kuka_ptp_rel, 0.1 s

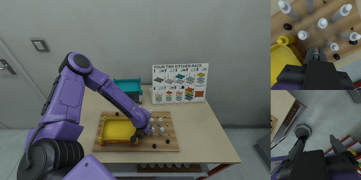R joints 165 -15 -52 100 52 -99 -23, 372 -454 475, 0 0 -100, 0 -100 0, 94. L joints 114 45 30 123 -104 -49 96, 425 227 52, 22 -1 -97, -3 -100 0, 21. Torso joints 833. Base. Head 38 44. Camera 115 50 734, 57 44 -69, 61 -79 0

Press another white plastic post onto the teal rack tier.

L: GRIP(0.1)
